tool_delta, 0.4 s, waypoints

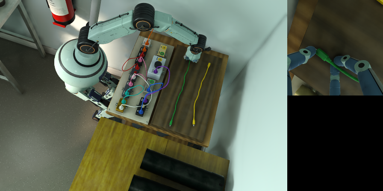R 401 1357 912, 7 97 25, -30 26 -92, 25, tips 0 -49 146, 6 2 145, -6 3 145. Base. Camera 2196, 7 90 43, 100 -8 0

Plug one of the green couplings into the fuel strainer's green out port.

R502505490575502500499t500507500i503503502m497502502 B500500500
